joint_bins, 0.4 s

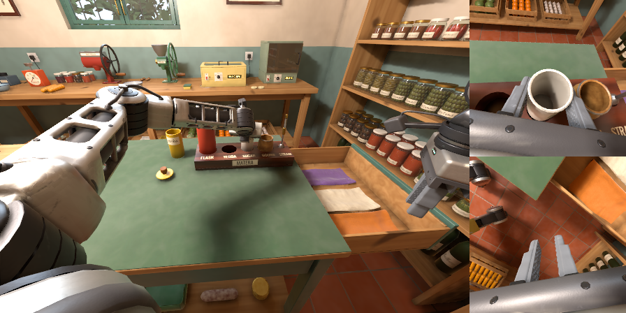R joints 114 24 -107 85 112 -87 -32, 481 -97 981, 0 -2 -100, 100 -2 0, 22. L joints 96 48 -110 81 43 -54 -100, 659 375 907, 71 33 -62, 42 -91 -1, 48. Torso joints 344. Base. Head 35 34. Camera 112 51 1235, 67 48 -57, 58 -81 0

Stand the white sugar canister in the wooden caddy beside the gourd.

128 128 128 128 128 128 128 51 124 127 128 126 124 130 132 100 128 128 128 128 128 128
